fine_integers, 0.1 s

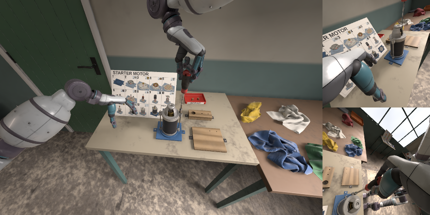R 640 -51 375, -17 4 -99, -52 -85 6, 12, tips 21 36 153, 23 81 155, 9 56 79. L 618 245 125, -18 -25 -95, -81 58 0, 111, tips 21 8 153, 34 -123 155, 9 -124 154. Base. Camera 206 9 609, 73 7 -69, 9 -100 0
64027,-5127,37453,30009,-8557,-2662,1187,2098,3646,15273,2298,8132,15452,894,5614,7861,61788,24539,12523,13064,-25376,2020,11071,2087,751,15289,3358,-12347,15474,895,-12373,15450,0,0,0

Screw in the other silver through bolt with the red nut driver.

64138,-5399,38453,30655,-4535,-2601,42,2695,7918,13387,3108,3999,13563,894,5566,7900,61831,24445,12560,13063,-25379,2007,11086,2063,699,15325,3339,-12363,15475,900,-12356,15450,2,-8,0
